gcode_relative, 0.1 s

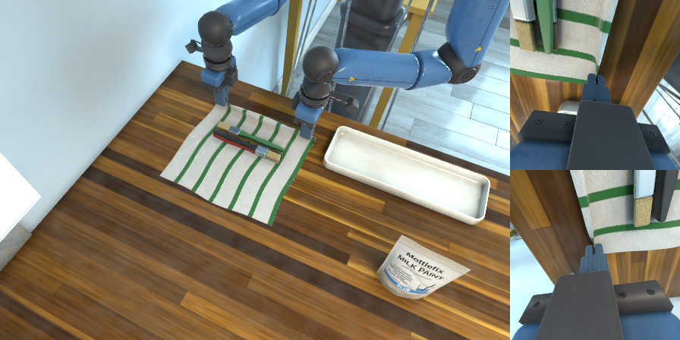R 301 -203 32, 0 0 -100, 99 17 0, 2. L 258 44 33, 0 -1 -100, -99 -16 0, 2. Base. Camera 835 305 797, -44 -33 -84, -60 80 1

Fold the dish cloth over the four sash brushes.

T1 G91 G1 X11.4 Y2.0 Z7.5 A0.0 B0.0 C0.0 S0.0
T2 G91 G1 X11.3 Y1.8 Z7.7 A0.0 B0.0 C0.0 S0.0
